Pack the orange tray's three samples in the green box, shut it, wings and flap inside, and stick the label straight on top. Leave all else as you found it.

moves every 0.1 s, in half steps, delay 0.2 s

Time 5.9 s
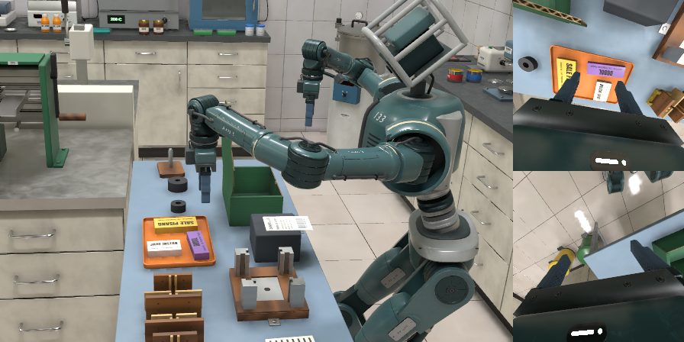C522 R547659750500600499488499401110e592633802 L470673625501600500518500402065e527629578

L440540560
L452544552
L466538536
L480526524
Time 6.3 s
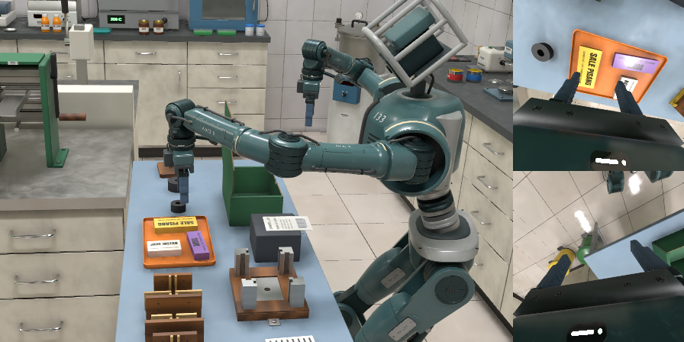C522 R547659750500600499488499401110e591633802 L457681637500600500521500402065e520632597

L490512512
hold
L500500500
hold
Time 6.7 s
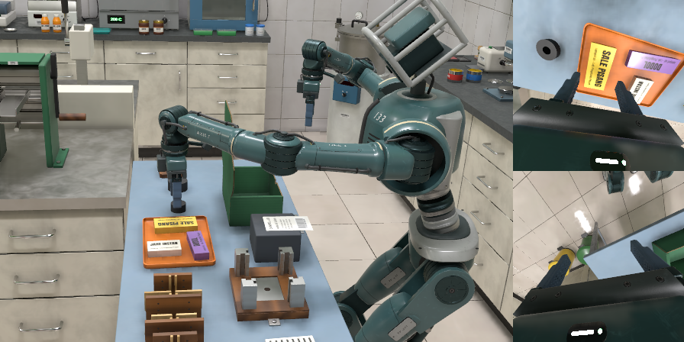C522 R547659750500600499488499401110e592633802 L454685640500600500521500402065e519634602

L500502500
L498514498
L498530496
L498542494e500512496
